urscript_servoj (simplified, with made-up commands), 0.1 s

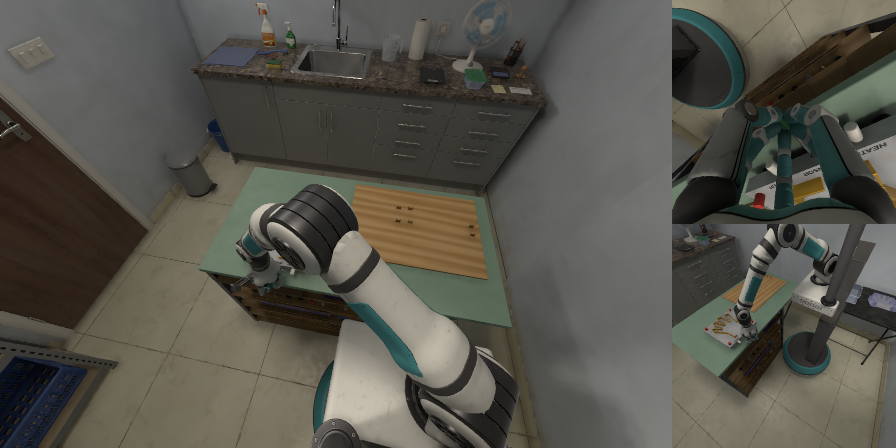R joints -64 51 95 4 35 60, 298 503 853, -4 0 -100, 100 2 -4, 15, tips 0 -16 145, 12 -4 146, 9 11 143, -9 13 144, -11 -3 146. Torso joints 763. Base. Head 12 54. Camera 13 205 1699, 57 11 -81, 20 -98 0
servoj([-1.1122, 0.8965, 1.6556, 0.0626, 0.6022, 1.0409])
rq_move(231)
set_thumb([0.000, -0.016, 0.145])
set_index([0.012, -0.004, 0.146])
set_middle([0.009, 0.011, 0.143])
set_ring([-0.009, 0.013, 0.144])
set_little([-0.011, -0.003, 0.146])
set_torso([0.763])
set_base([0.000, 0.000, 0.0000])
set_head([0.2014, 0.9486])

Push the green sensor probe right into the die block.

servoj([-1.1108, 0.8953, 1.6544, 0.0511, 0.6000, 1.0577])
rq_move(255)
set_thumb([0.002, -0.007, 0.140])
set_index([-0.003, -0.006, 0.138])
set_middle([0.003, 0.004, 0.138])
set_ring([-0.008, 0.014, 0.144])
set_little([0.005, -0.005, 0.137])
